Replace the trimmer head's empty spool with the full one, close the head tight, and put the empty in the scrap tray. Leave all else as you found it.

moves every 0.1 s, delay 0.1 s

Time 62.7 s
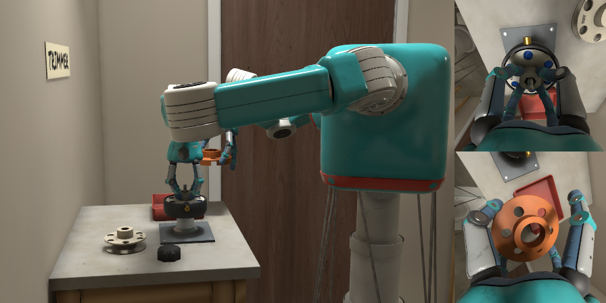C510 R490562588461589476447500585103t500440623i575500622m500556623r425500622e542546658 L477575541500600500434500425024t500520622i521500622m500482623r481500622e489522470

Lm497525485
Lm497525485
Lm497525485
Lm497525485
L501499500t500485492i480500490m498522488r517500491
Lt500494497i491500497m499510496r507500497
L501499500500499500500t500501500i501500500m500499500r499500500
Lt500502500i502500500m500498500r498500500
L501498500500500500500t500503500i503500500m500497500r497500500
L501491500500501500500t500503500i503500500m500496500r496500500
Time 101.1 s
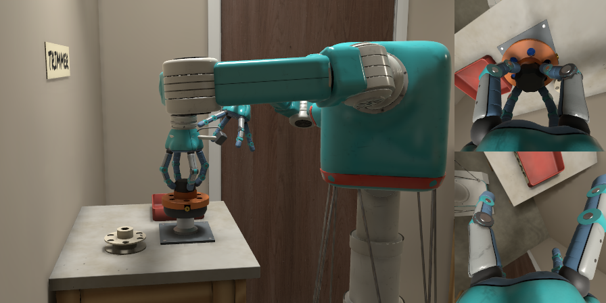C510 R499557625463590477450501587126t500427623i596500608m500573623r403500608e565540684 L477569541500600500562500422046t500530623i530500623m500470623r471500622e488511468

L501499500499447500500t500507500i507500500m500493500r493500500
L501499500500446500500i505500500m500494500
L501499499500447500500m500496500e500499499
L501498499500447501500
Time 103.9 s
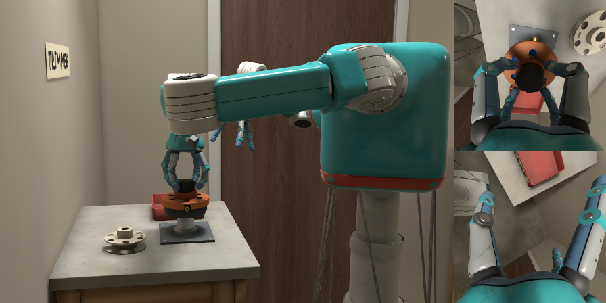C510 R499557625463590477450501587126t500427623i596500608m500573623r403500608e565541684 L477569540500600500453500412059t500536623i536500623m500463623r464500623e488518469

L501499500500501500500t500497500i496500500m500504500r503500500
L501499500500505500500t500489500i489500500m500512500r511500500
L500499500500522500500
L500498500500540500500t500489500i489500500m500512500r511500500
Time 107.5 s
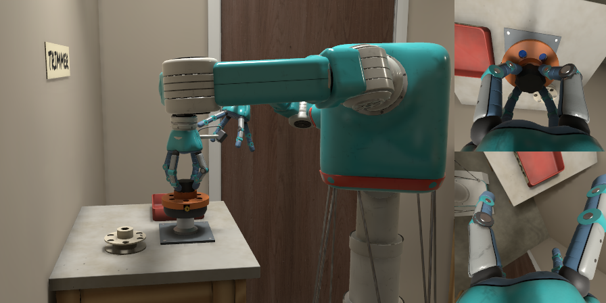C510 R499557625463590477450501587126t500427623i596500608m500573623r403500608e564541684 L477570541500600500585501447039t500526622i526500622m500473622r473500622e488511469

L501497499500508500500
L501497499499507499500
L501497499499507499500
L501497499500508500500
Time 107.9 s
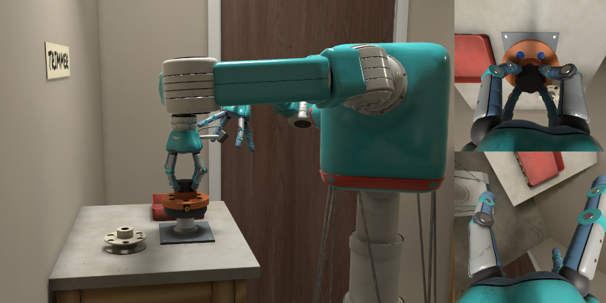C510 R499557625463590477450501587126t500427623i596500608m500573623r403500608e564541684 L477570541500600500579500439039t500526622i526500622m500473622r473500622e488511469

L501497499500513500500
L501497499500518500500
L501497499500516500500
L501497499500511500500
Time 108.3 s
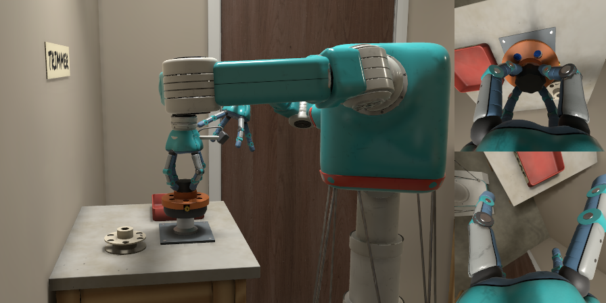C510 R499557625463590477450501587126t500427623i596500608m500573623r403500608e564541684 L477570541500600501565501424040t500526622i526500622m500473622r473500622e488511468

L501497499499508500500
L501497499499508500500
L501497499500508500500
L501497499500508500500
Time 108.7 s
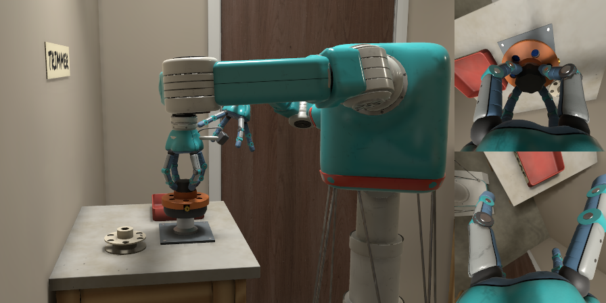C510 R499557625463590477450501587126t500427623i596500608m500573623r403500608e564541684 L477570541500600500558500418040t500526622i526500622m500473622r473500622e488511469

L501497499500509500500
L501497499500509500500
L501499500500498500500
hold
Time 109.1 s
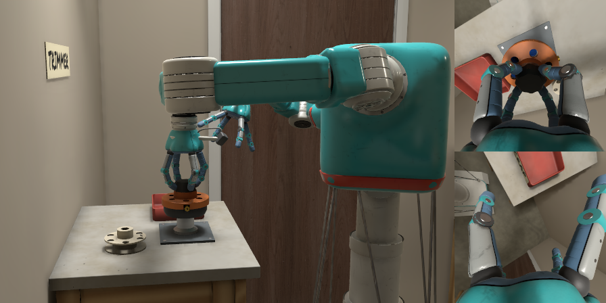C510 R499557625463590477450501587126t500427623i596500608m500573623r403500608e564541684 L477570541500600501557501418039t500526622i526500622m500473622r473500622e488511468

hold
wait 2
Lt500483492i475500487m500527487r526500487
L501498499500501500500t500497499i495500499m500505499r505500499
Lt500501500i501500500m500499500r499500500
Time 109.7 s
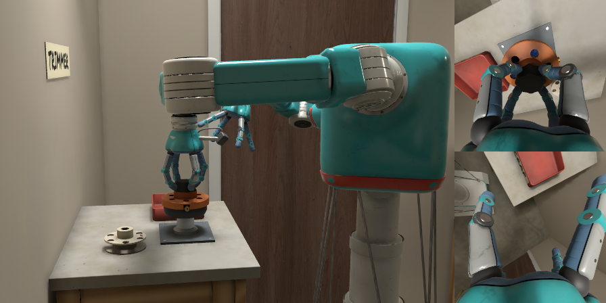C510 R499557625463590477450501587126t500427623i596500608m500573623r403500608e564541684 L477570541500600501556501417040t500527622i526500622m500473622r473500622e488511468

L501497499500500500500t500502500i502500500m500498500r498500500
L500488499t500503500i503500500m500497500r497500500
L498478497500499500500t500506500i506500500m500494500r494500500
L492476493502494501500t500509501i509500500m500491500r492500500
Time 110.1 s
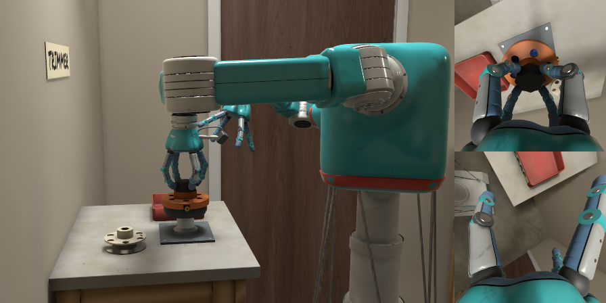C510 R499557625463590477450501587126t500427623i596500608m500573623r403500608e564541684 L477566540500600501556501417047t500530622i530500622m500470623r470500622e488508468

L487480489504488501500m500493500
L483486485505484501500i505500501m500495500r495500501
L481491483505483502500
L480496482505483502500
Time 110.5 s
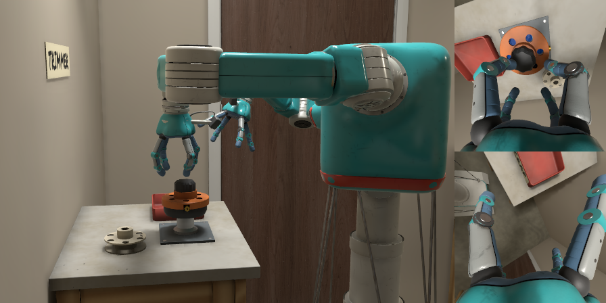C510 R499557625463590477450501587126t500427623i596500608m500573623r403500608e564541684 L471559535497600506571506430062t500538623i538500623m500462623r462500623e490506460

L480499483506483502500t500501500i501500500
L481503484506482502500
L483508484506482502500
L483512485506483502500
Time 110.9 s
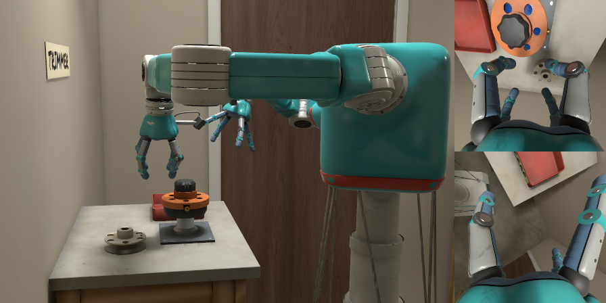C510 R499557625463590477450501587126t500427623i596500608m500573623r403500608e564541684 L461561527491599515588515455064t500539623i539500623m500462623r461500623e494507452

L484515486506483502500
L485517487505483502500
L485518487505482502500
L485518487506483502500
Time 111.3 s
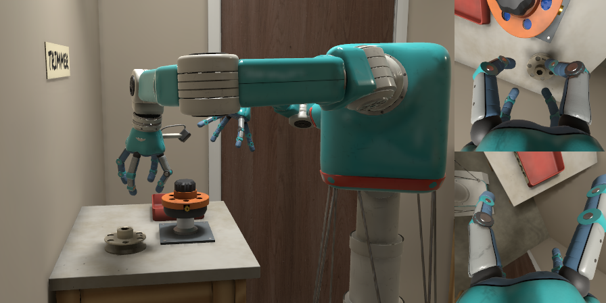C510 R499557625463590477450501587126t500427623i596500608m500573623r403500608e564541684 L454567522485597519595519477064t500539623i539500623m500462623r461500623e497511447

L486517487506484502500
L490513490504487502500
L494508494502492501500
L497503497501496501500
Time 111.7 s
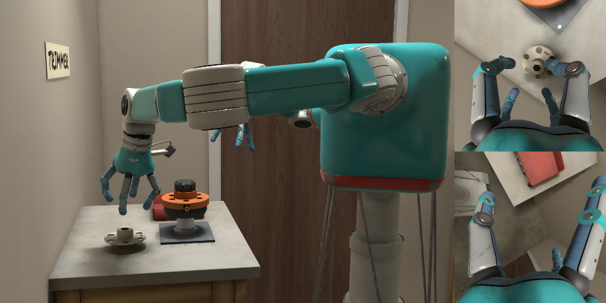C510 R499557625463590477450501587126t500427623i596500608m500573623r403500608e564541684 L448575517478595522597522500064t500539623i539500623m500462623r461500623e499515444

L499501498501498501500
hold
L501499500500500500500
hold
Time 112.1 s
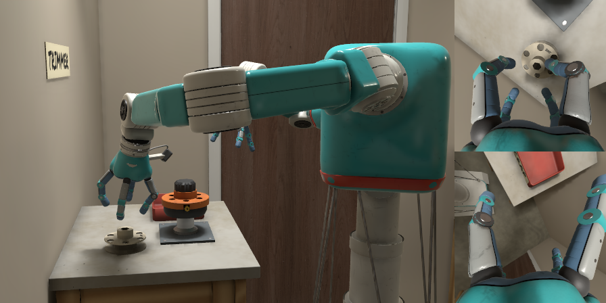C510 R499557625463590477450501587126t500427623i596500608m500573623r403500608e564541684 L447576517477595522597523503064t500539623i539500623m500462623r461500623e499515444

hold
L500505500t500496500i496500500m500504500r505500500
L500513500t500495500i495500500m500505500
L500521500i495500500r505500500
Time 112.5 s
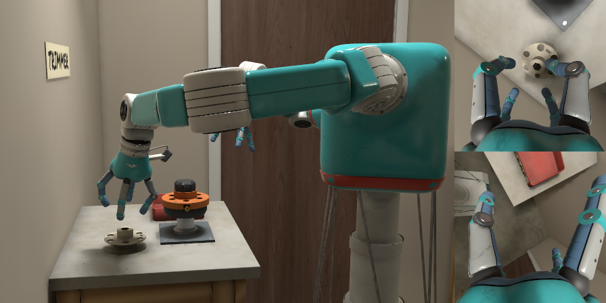C510 R499557625463590477450501587126t500427623i596500608m500573623r403500608e564541684 L447578517477595522597523503061t500537623i538500623m500463623r463500623e499517445

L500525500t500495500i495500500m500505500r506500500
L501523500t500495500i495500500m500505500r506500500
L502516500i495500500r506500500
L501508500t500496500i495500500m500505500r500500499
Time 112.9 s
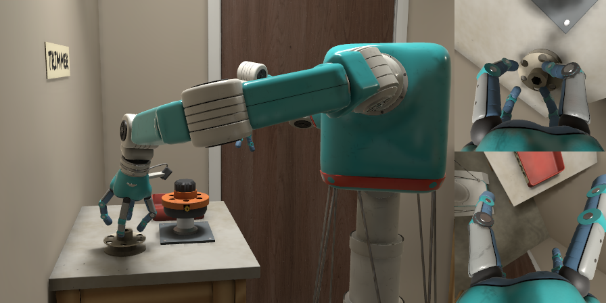C510 R499557625463590477450501587126t500427623i596500608m500573623r403500608e564541684 L447588517477595522597523503049t500531623i532500623m500468623r468500624e499522446

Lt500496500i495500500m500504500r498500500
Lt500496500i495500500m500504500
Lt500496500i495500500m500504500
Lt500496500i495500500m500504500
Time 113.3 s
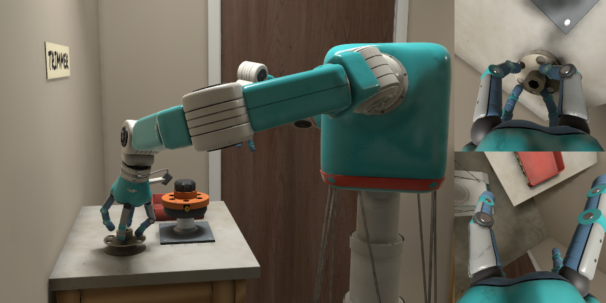C510 R499557625463590477450501587126t500427623i596500608m500573623r403500608e564541684 L447589517477595522597523503040t500526623i527500623m500473623r470500622e499522446

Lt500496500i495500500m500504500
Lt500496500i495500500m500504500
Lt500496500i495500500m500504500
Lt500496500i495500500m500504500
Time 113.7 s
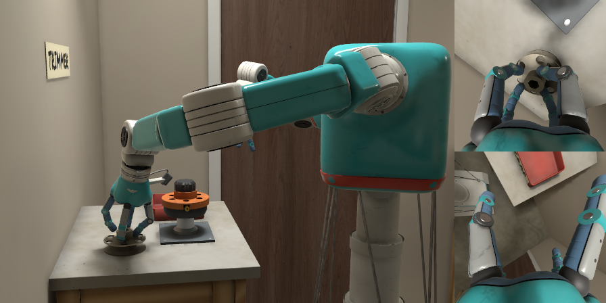C510 R499557625463590477450501587126t500427623i596500608m500573623r403500608e564541684 L447589517477595522597523503030t500521623i521500623m500478623r470500622e499522446

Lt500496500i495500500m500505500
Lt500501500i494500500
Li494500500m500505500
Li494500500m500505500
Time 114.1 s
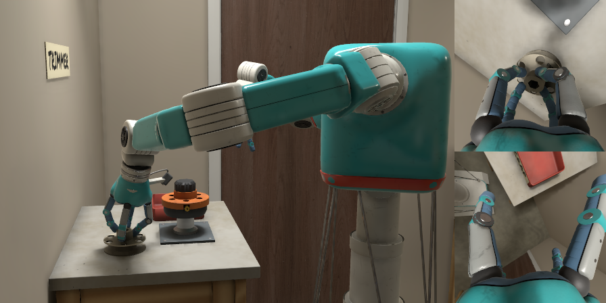C510 R499557625463590477450501587126t500427623i596500608m500573623r403500608e564541684 L447589517477595522597523503025t500521623i515500624m500482623r470500622e499522446

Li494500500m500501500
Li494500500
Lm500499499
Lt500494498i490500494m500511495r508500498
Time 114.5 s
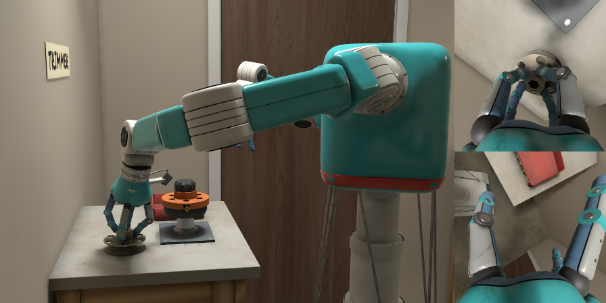C510 R499557625463590477450501587126t500427623i596500608m500573623r403500608e564541684 L447589517477595522597523503026t500521623i511500624m500482624r469500622e499522446

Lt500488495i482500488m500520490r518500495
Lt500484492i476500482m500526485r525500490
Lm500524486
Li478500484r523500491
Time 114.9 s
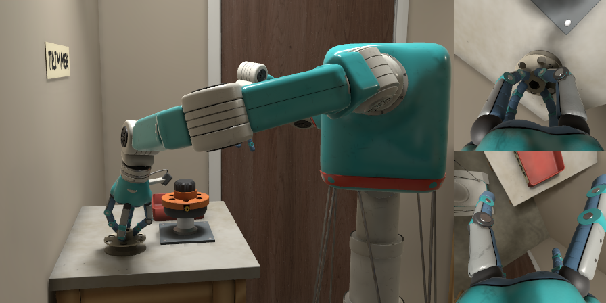C510 R499557625463590477450501587126t500427623i596500608m500573623r403500608e564541684 L447589517477595522597523503019t500518622i508500623m500485622r470500622e499522446

L501499499m500522487
L501491499i479500485
L500481500
L500468504i480500486r525500490
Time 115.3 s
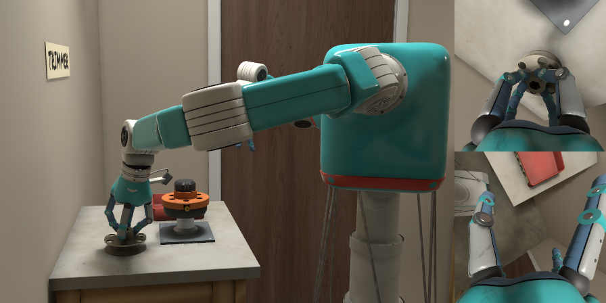C510 R499557625463590477450501587126t500427623i596500608m500573623r403500608e564541684 L447587517477595522597523503018t500517621i508500622m500486622r470500622e499520445

L500461511
L499471527
L497486544
L496495553
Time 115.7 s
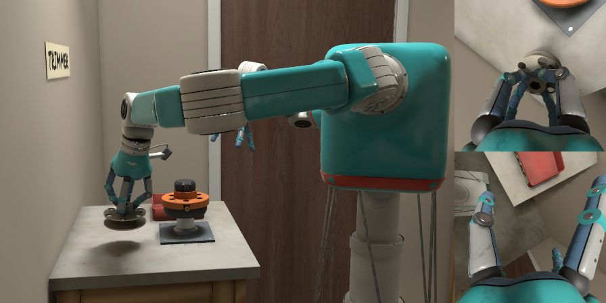C510 R499557625463590477450501587126t500427623i596500608m500573623r403500608e564541684 L446574528477595522597523503017t500517621i508500622m500486622r470500622e494517453

L498498554
L504499553
L509498552i481500488m499522487r526500489
L515498551
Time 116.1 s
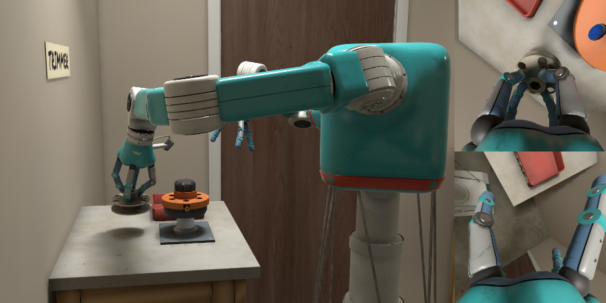C510 R499557625463590477450501587126t500427623i596500608m500573623r403500608e564541684 L447574552477595522597523503017t500517621i508500622m500486622r470500622e487519473

L521498548
L528498545
L533498542m499522487
L535499540m499522487
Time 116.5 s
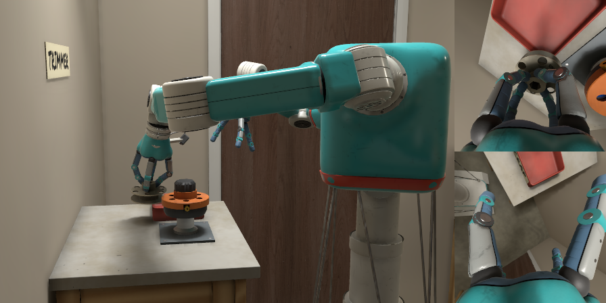C510 R499557625463590477450501587126t500427623i596500608m500573623r403500608e564541684 L456574570477595522597523503017t500517621i508500622m500486622r470500622e486520490

L533500537i482500488m499522487
L524504527m498522487
L514508515m498522487
L506506506m498522487r526500488
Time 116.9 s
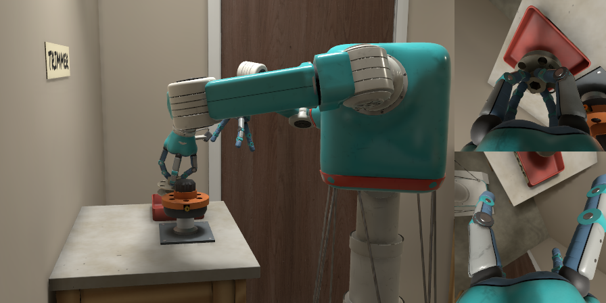C510 R499557625463590477450501587126t500427623i596500608m500573623r403500608e564541684 L468576584477595522597523503017t500517621i508500622m500486622r470500622e487521500

Lm498522487
Lm498522487
Lm498522487
L501500499i482500489m498522487
L501509497m498522487
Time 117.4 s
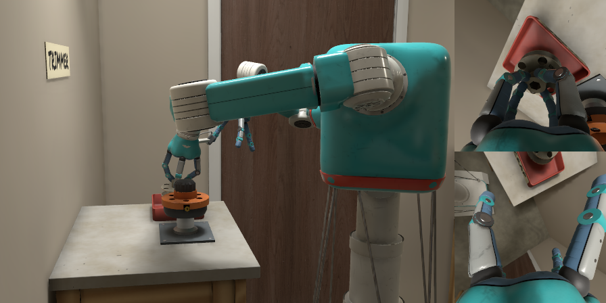C510 R499557625463590477450501587126t500427623i596500608m500573623r403500608e564541684 L469577585477595522597523503017t500517621i508500622m500486622r470500622e488522501

L501517495m498522487
L500520496m498522487
L500519498i483501489m498522487
L501514500m497522487
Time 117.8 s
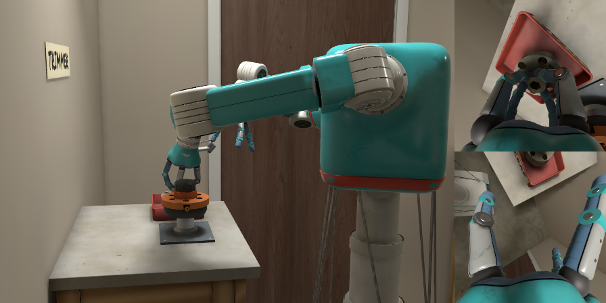C510 R499557625463590477450501587126t500427623i596500608m500573623r403500608e564541684 L469586584477595522597523503017t500517621i508500622m500486622r470500622e488526500

L502509500i483501489m497522487
L501504500i483501489m497522487r525501489
Li482501489m497522486r525501489
Li482501489m497523486r525501490
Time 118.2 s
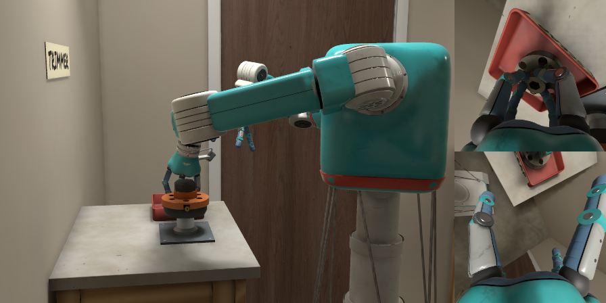C510 R499557625463590477450501587126t500427623i596500608m500573623r403500608e564541684 L469588584477595522597523503018t500517621i508500623m500486622r470500621e489527501

Li482501489m497523486r525501490
L500499500i482501489m497523486r525501490
Li482501489m497523486r525501490
L501499500i482501489m497523486r525501490
Lt499488494i483501489m497523486
Li483501489m497523486
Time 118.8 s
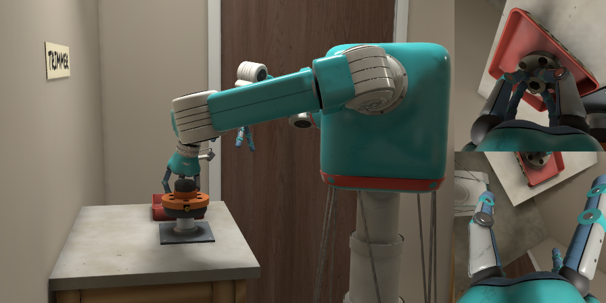C510 R499557625463590477450501587126t500427623i596500608m500573623r403500608e564541684 L469588584477595522597523503018t500517621i508500623m500486622r470500621e489527501

Li483501489m497523486
L501498500500500500500i483501489m497523485r525501489
Li483501489m497523485r525501489
Lt499488494i483501489m497523485r525501489
Lt499488494i483501490m497523486
Lt499490495i486501491m498520488r522501491
L501501499t500496498i494500497m499509496r510500497
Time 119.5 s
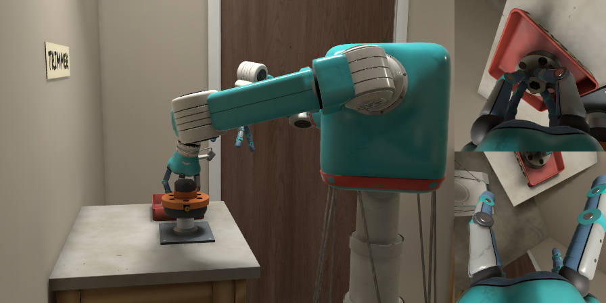C510 R499557625463590477450501587126t500427623i596500608m500573623r403500608e564541684 L469588584477595522597523503018t500517621i508500623m500486622r470500622e489527501

L501502499501499500500t500501500i501500500m500499500r499500500
Lt500502500i502500500m500498500r498500500
L501501499500500500500t500503500i503500500m500497500r497500501
L501493499t500504500i503500500m500497500r496500501
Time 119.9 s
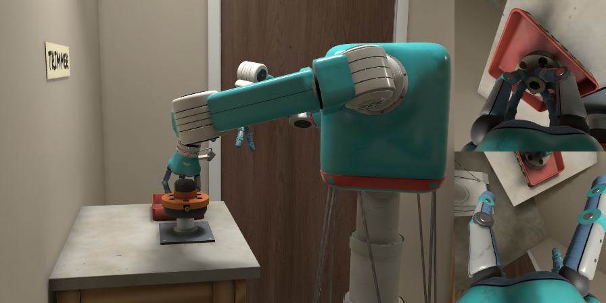C510 R499557625463590477450501587126t500427623i596500608m500573623r403500608e564541684 L469588584477595522597523503022t500519622i510500623m500484623r469500621e489527500

L501481500t500512501i518500500m500484500r487500502
L501464499501500501500t500520501i529500500m500476500r479500501
L501452497501500502500t500526501i535500500m500471500r474500501
L501447495502500503500t500528501i535500500m500470500r471500500
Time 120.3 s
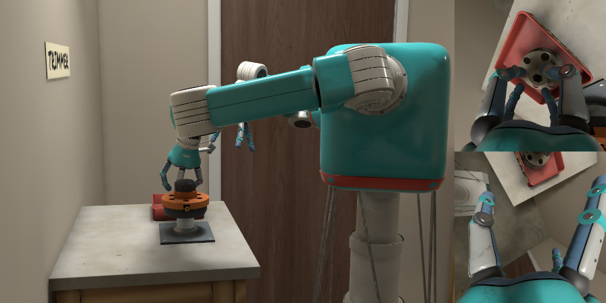C510 R499557625463590477450501587126t500427623i596500608m500573623r403500608e564541684 L469577584476594523597524503052t500534623i528500624m500468623r455500623e487520499

L502446493504500504500t500528500i532500499m500471500r476500500
L503447492504500504500t500524500i529500499m500472499
L502449491504500504500m500481499
L502458493503500504500m500489499
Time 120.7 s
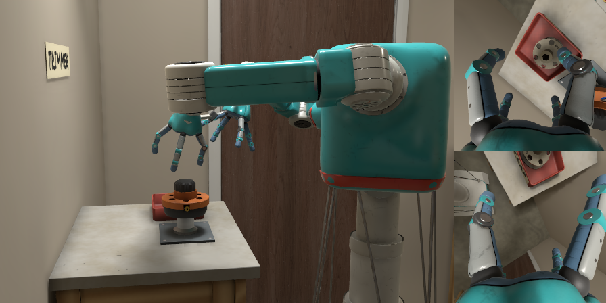C510 R499557625463590477450501587126t500427623i596500608m500573623r403500608e564541684 L470554581471592528596529505119t500567624i566500624m500434624r427500623e485508493

L502470495502500503500t500504500
L502483498
L501493499
hold
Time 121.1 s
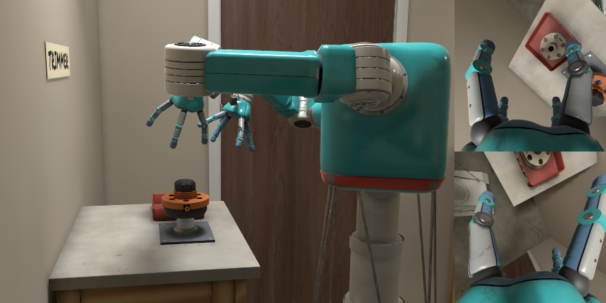C510 R499557625463590477450501587126t500427623i596500608m500573623r403500608e564541684 L470544579468590530595532506126t500573623i573500623m500427623r427500623e485504491

hold
hold
hold
hold
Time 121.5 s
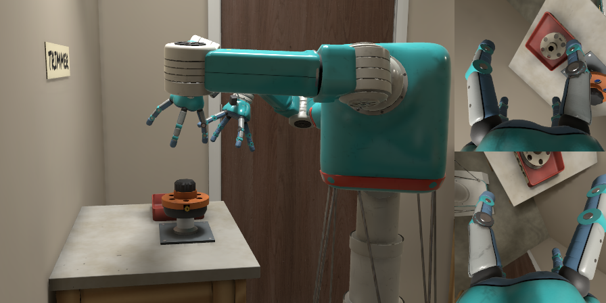C510 R499557625463590477450501587126t500427623i596500608m500573623r403500608e564541684 L470544579468590530595532506126t500573623i573500623m500427623r427500623e485504491

hold
hold
hold
hold
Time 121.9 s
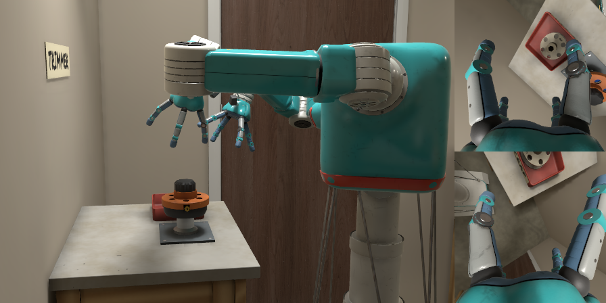C510 R499557625463590477450501587126t500427623i596500608m500573623r403500608e564541684 L470544579468590530595532506126t500573623i573500623m500427623r427500623e485504491

done
